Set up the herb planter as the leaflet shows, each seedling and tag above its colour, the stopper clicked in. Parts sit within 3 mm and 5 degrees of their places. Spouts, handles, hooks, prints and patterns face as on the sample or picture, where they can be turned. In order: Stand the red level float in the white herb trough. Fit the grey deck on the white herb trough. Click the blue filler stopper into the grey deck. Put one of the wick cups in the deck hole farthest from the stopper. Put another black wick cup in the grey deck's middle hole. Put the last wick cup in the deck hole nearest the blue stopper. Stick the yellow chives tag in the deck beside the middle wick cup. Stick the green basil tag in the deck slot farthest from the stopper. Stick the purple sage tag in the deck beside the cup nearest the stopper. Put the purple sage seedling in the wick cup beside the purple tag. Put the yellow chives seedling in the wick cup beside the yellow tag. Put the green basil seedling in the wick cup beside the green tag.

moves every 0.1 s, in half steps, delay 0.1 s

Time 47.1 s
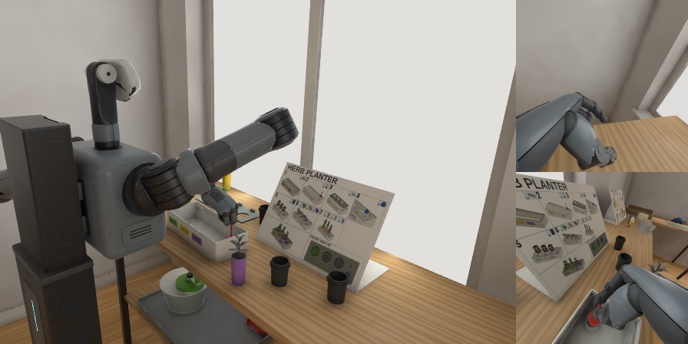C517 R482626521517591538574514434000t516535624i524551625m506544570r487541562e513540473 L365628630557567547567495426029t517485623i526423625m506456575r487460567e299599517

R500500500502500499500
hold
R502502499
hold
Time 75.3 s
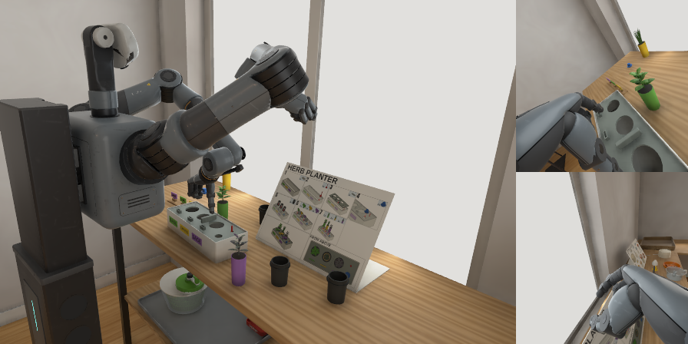C517 R538541529541571557582500442018t517522624i526570625m506544575r487540566e511507430 L456617538494599511562512423070t517513622i529395624m506456577r487459566e426522561

Lm500500498
hold
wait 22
L495502519502498496500t500488502i500505501
L488504543502496493500t500482502i499511501
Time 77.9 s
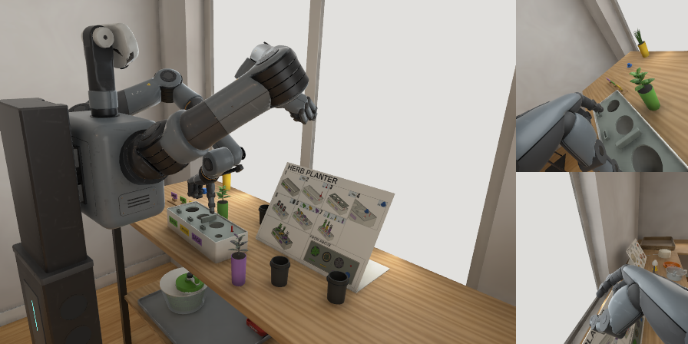C517 R539541529541571557581500442018t517522624i526570625m506544575r487540566e511507430 L456617539495599511563512423067t517510622i529397624m506456575r487459566e425521562

L482508571505494491500t500484501i499511500
L476514591506494488500t500488500i499511500
L474518601506492488500t500495500i499512500
L473520604506492488500t500494500i500502500
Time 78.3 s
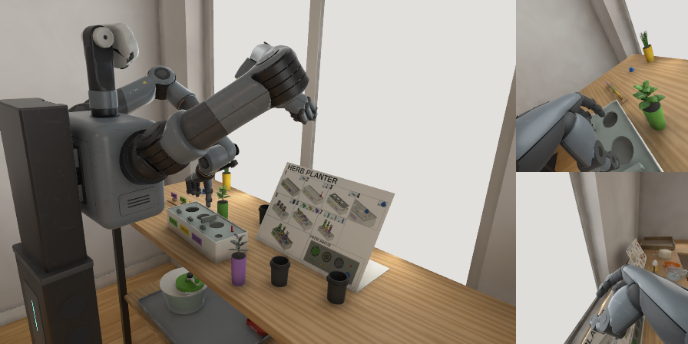C517 R538541529541571557582500442018t517522624i526570625m506544575r487540566e511507430 L452620558502599515567509427042t517492624i527412625m506456575r487459566e415520570

L476520604507492487500t500484499i499511500m500500498r500500499
L476520604507492487500t500498500i500502500m500500499r500500501
L474520605507492487500m500500501
L473520604507494487500t499505500i500500499m500500501r500500501e450500525
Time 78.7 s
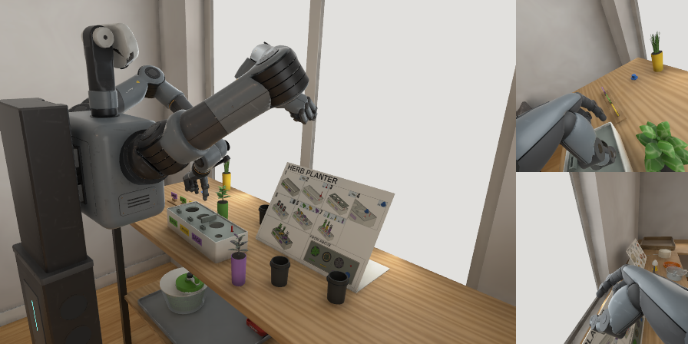C517 R538541529541571557582500442018t517522624i526570625m506544575r487540566e511507430 L446624580511597519572506431033t517487624i527418625m506456574r487459567e403520578

L473520604507494487500i500501500e455502521
L476520604506492488500e454510522
L476522604506492488500e446530528
L474522605507492487500e445532527
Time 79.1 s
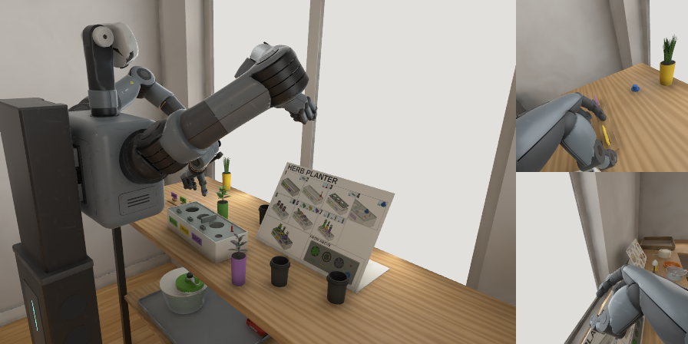C517 R538541529541571557582500442018t517522624i526570625m506544575r487540566e511507430 L441629603519595524576501435034t517488623i527419625m506456575r487459567e392523583

L474522605507492487500e445534524
L474520605507492487500e449536520
L473520604507492487500
L475518603507492487500
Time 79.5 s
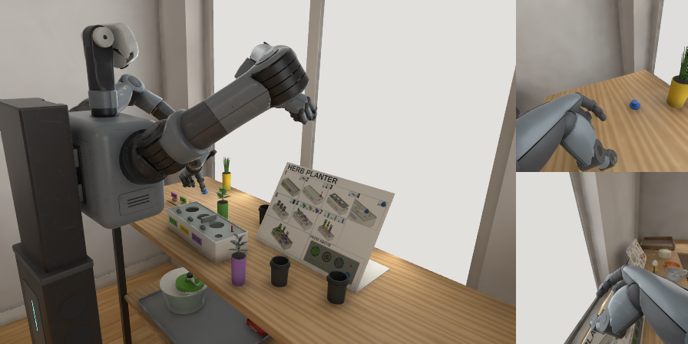C517 R538541529541571557582500442018t517522624i526570625m506544575r487540566e511507430 L436634626526592530580497440034t516488623i527419625m506456575r487459567e382530588

L478518600507492487500
L480516593507494487500
L482510573507494489500
L486504550504496492500
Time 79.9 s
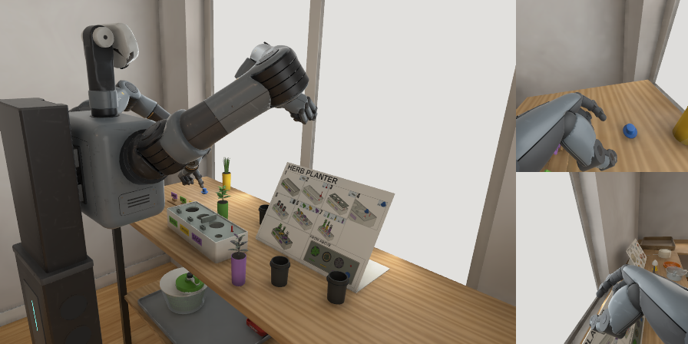C517 R538541529541571557582500442018t517522624i526570625m506544575r487540566e511507430 L431637645532588535582492444034t516488623i527419625m506456575r487459567e378535589

L494500525
hold
L502500499502500499500
hold
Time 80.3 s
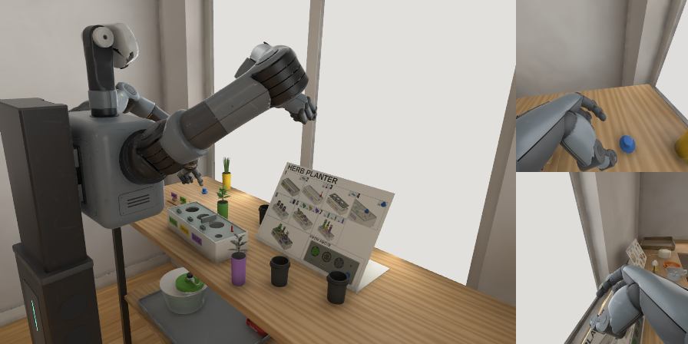C517 R538541529541571557581500442018t517522624i526570625m506544575r487540566e511507430 L431637649534587536582491444034t516488623i527419625m506456575r487459567e377536589

hold
L507508505t501497500i500503500
L514518512t500495500i499505500
L519526518
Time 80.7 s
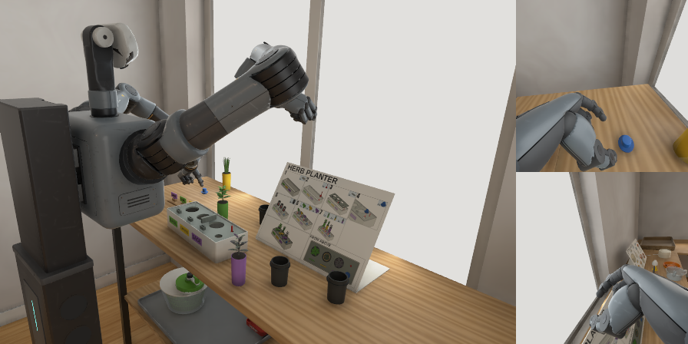C517 R538541529541571557582500442018t517522624i526570625m506544575r487540566e511507430 L432639650534587537582491444031t517486623i526421625m506456575r487459567e379537590

L522530521501498502500t500496500i500505500
L523530522t500497500i499505500
L520530522t500497500i499505500
L516526520t500496500i499505500
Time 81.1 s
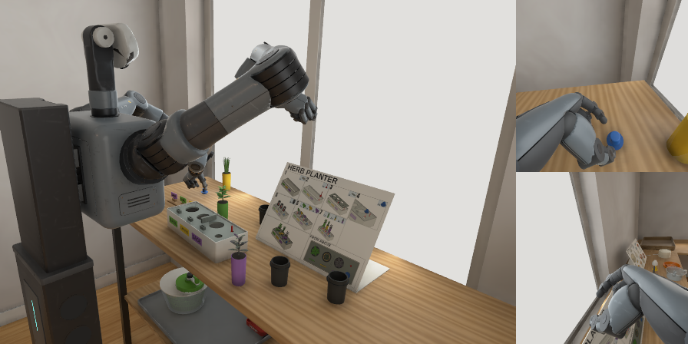C517 R539541529541571557581500442018t517522624i526570625m506544575r487540566e511507430 L437645655533587537583492445023t517482623i526427625m506456575r487459567e386545590

L514520514t500496500i499506500
L506510508t500496500i499506500
Lt500496500i499506500
Lt500496500i499506500
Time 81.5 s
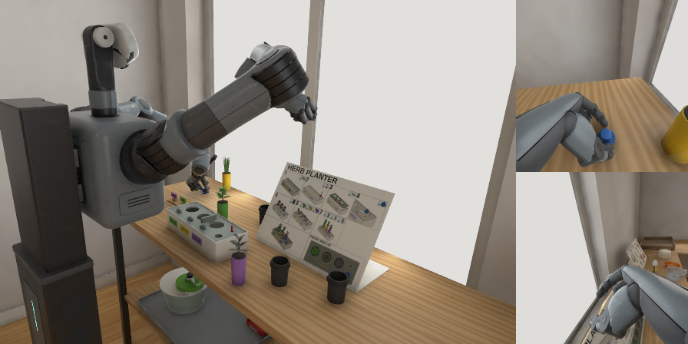C517 R538541529541571557581500442018t517522624i526570625m506544575r487540566e511507430 L439648657533587537583492445015t517477624i525435625m506456575r487459567e388548589

Lt500496500i499506500
L500500500t500496500i499506500
Lt500496500i499506500
Lt500495500i499507500
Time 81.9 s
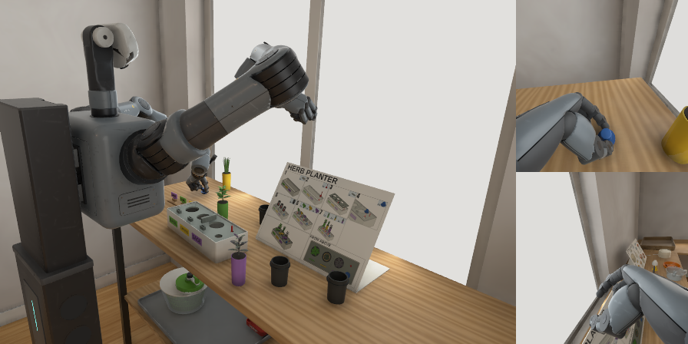C517 R538541529541571557581500442018t517522624i526570625m506544575r487540566e511507430 L439648657533587537583492445008t517473624i525441626m506456575r487459567e388548589

Lt500497499i499505498r500500499
Lt501493498i500508496m500500497r500500497
Lt501489497i499510495
L500498500m500500497r500500497
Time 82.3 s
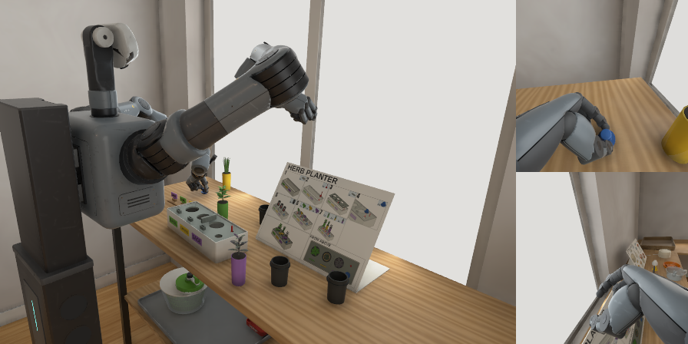C517 R538541529541571557582500442018t517522624i526570625m506544575r487540566e511507430 L439648657533587537583492445007t516473623i524442625m506456573r487459565e388548589

L500482500t502488498i499512496m500500497r500500497
L501462494500502500500t502489498m500500497r500500497
L503438482500506500500m500500497r500500497
L508420468500512500500
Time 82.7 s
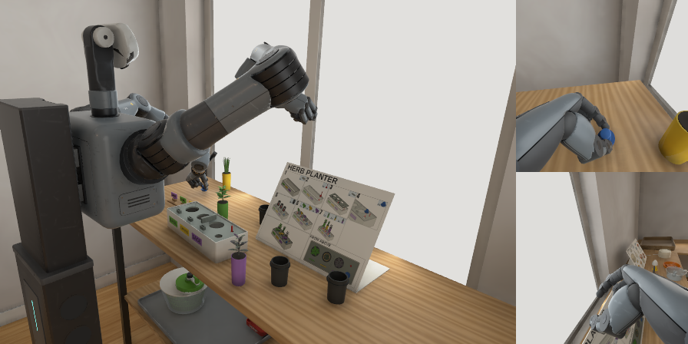C517 R539541529541571557581500442018t517522624i526570625m506544575r487540566e511507430 L439641655534587537582492443006t516472623i525441626m506456569r487459561e385542589

L511412453499516498500i499513495m500500497r500500497
L512412442497520500500e454426488
L516416431498522501500
L518424421500524500500t503490497m500500497r500499498
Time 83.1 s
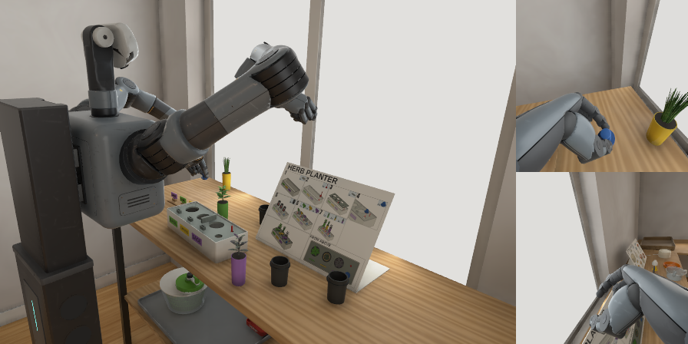C517 R538541529541571557581500442018t517522624i526570625m506544575r487540566e511507430 L442622643539587531573491432007t516472624i525441626m506456566r487459558e376527587

L519436412500528500500
L520446407498530501500
L523456402497530500500t502490498m500499499r500499499
L524466399499530498500
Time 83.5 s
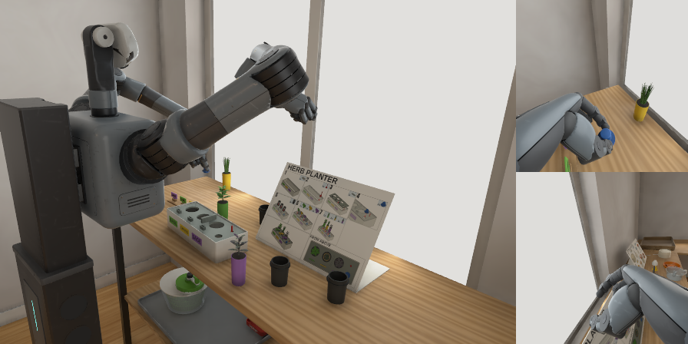C517 R538541529541571557582500442018t517522624i526570625m506544575r487540566e511507430 L446610623545587522557491418007t517472623i524442625m506456564r487458557e367519584

L524474396500530500500
L526480395498530501500e497478490
L526486395497530500500e505480491
L524492393497532500500e509482492
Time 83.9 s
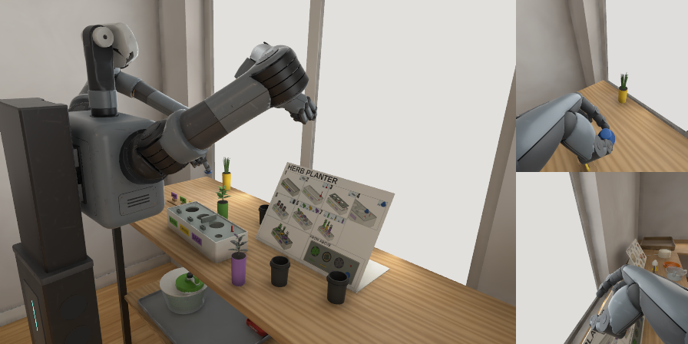C517 R538541529541571557581500442018t517522624i526570625m506544575r487540566e511507430 L452606600548587511538490408007t516472623i524442625m506455563r486458556e365515582

L524496393499532498500
L526500395500532500500
L526506395498530501500
L526510395497530500500
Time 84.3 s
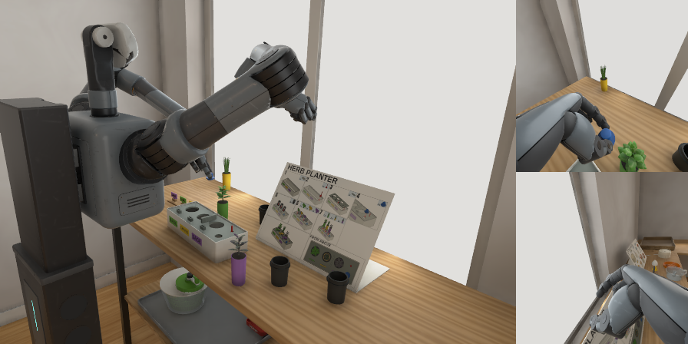C517 R538541529541571557581500442018t517522624i526570625m506544575r487540566e511507430 L457606577549587499515490402007t516472623i524442625m506455563r486458556e372512581

L526514395499532498500e559492494
L526516395500532500500
L523520394500532500500
L524524396497532500500
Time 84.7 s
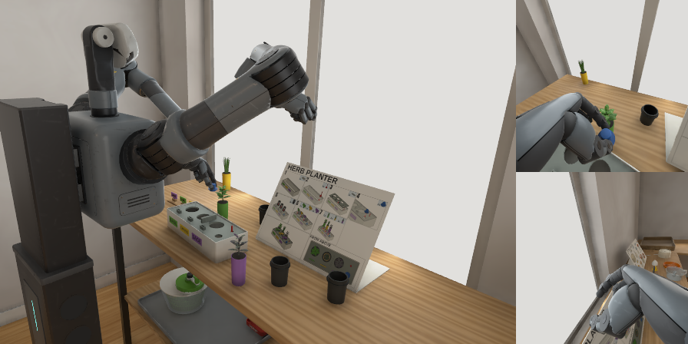C517 R538541529541571557581500442018t517522624i526570625m506544575r487540566e511507430 L462609554548587488492490401007t516472623i524442625m506455563r486458556e386512579

L525528397497530500500
L525530397499530498500
L524536399499532498500e590524474
L523540404500532500500
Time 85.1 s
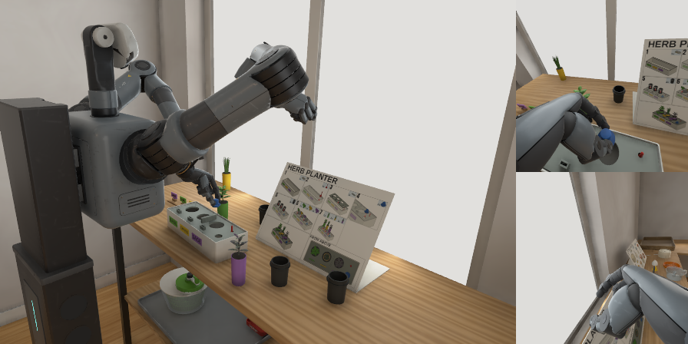C517 R538541529541571557581500442018t517522624i526570625m506544575r487540566e511507430 L468616531544587476470489405007t516472623i524442625m506455563r486458556e405516575

L522546416500528500500
L516550433499524498500
L510546464499514498500
L502538490
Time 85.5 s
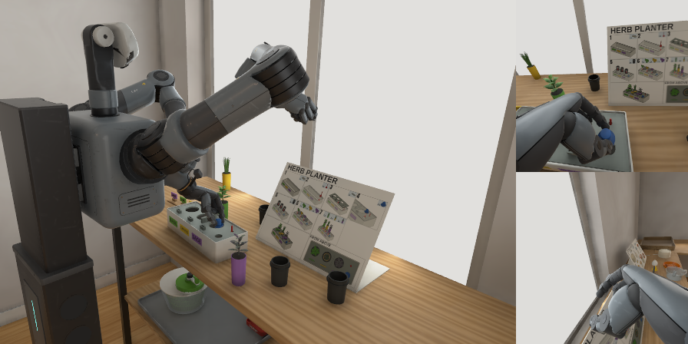C517 R539541529541571557581500442018t517522624i526570625m506544575r487540566e511507430 L471626517539587469454490412007t516472623i524442625m506455563r486458556e419525570

L498522501
L498508501
hold
hold
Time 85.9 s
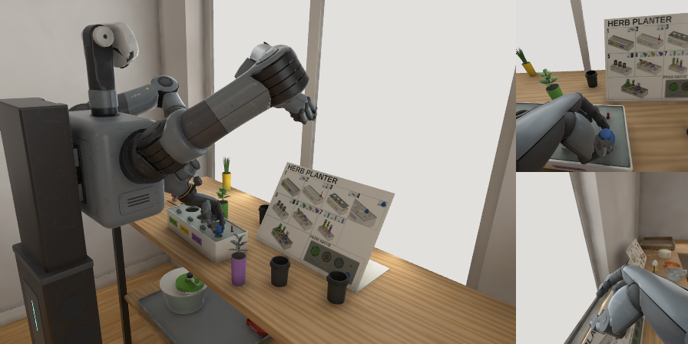C517 R538541529541571557582500442018t517522624i526570625m506544575r487540566e511507430 L471629517540587469454490412007t516472623i524442625m506455563r486458556e420528570

hold
L500500500
L500502497501500502500
L500506497
L500510497
L500510500
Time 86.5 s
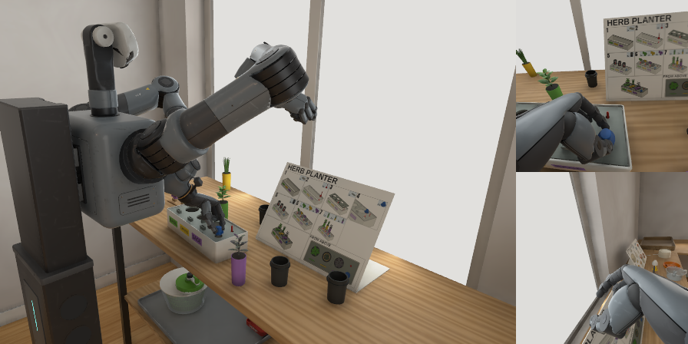C517 R538541529541571557581500442018t517522624i526570625m506544575r487540566e511507430 L471630517539587470454490412007t516472623i524442625m506455563r486458556e421529570

L500508500
L500506500
L500506500
hold
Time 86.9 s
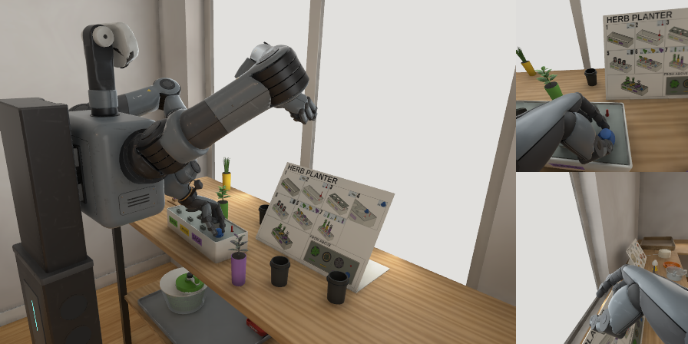C517 R538541529541571557581500442018t517522624i526570625m506544575r487540566e511507430 L471632517539587470454490412007t516472623i524442625m506455563r486458556e422530570

hold
hold
L500504500
L500510500
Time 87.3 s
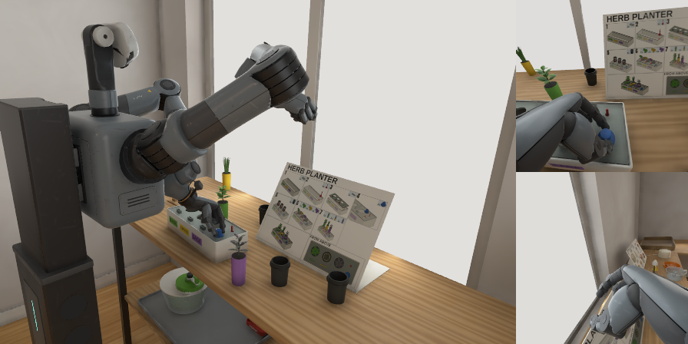C517 R538541529541571557582500442018t517522624i526570625m506544575r487540566e511507430 L472632517539587470454490412007t516472623i524442625m506455563r486458556e422530570

L499514498
L497518500
L498520501
L500522500
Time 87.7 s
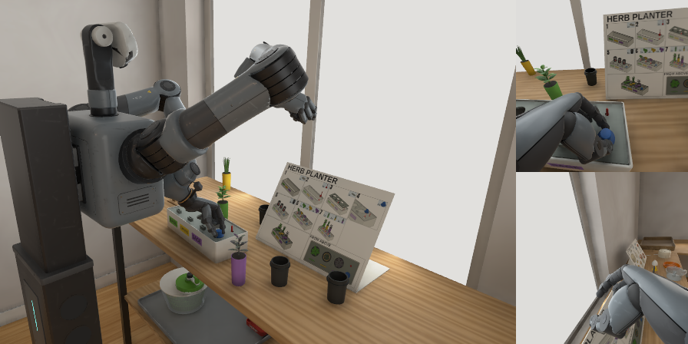C517 R538541529541571557582500442018t517522624i526570625m506544575r487540566e511507430 L472633517540587470454490412007t517472623i524442625m506455563r486458556e422531570

L499522498
L499524498
L499526498
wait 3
L499520498
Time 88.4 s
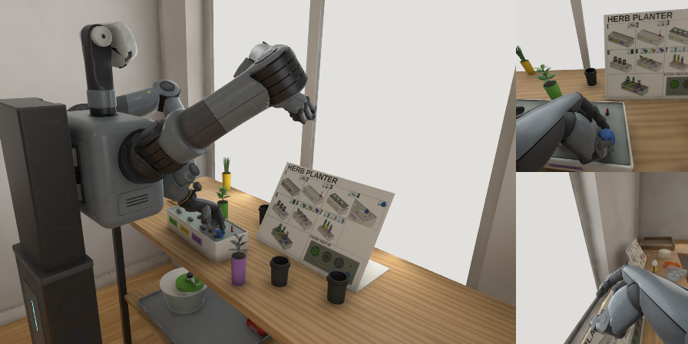C517 R538541529541571557582500442018t517522624i526570625m506544575r487540566e511507430 L472633517541586469454491412008t517473624i524442625m506455563r486458556e422531570

L499512498
L499508498
L499504498
L499502498
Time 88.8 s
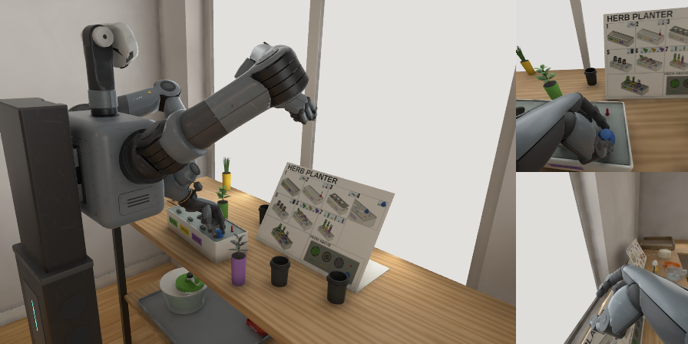C517 R538541529541571557581500442018t517522624i526570625m506544575r487540566e511507430 L472633517540587470454490412008t517473624i524442625m506455563r486458556e422531570

hold
L499502498
hold
L500500500
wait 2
L500498500
hold
L500496500
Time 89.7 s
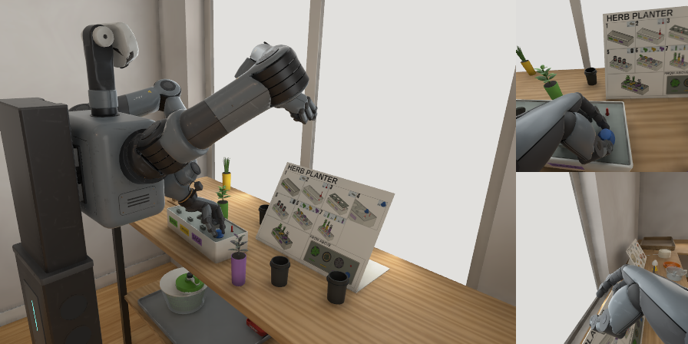C517 R538541529541571557581500442018t517522624i526570625m506544575r487540566e511507430 L472633517539587470454490412008t516473624i524442625m506455563r486458556e422531570

hold
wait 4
L499502498
L499504498
L500504500
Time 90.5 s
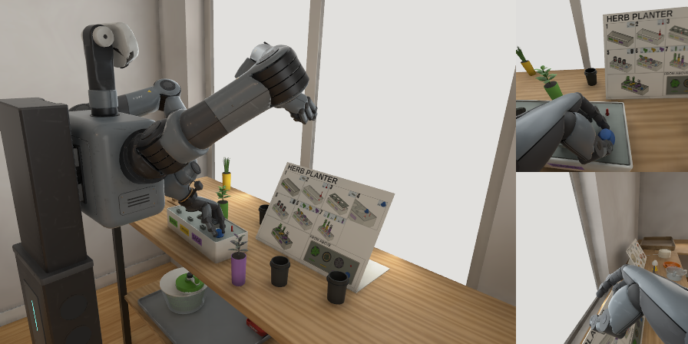C517 R538541529541571557582500442018t517522624i526570625m506544575r487540566e511507430 L471633517539587470454490412008t516473624i524442625m506455563r486458556e422531570

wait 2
Lt501494499i499506498
L500500500t500499500i500499500
Lt500501500
Lt500502500i500498500
L500496500t500503500i500498500
L498492501t500503500i500497500
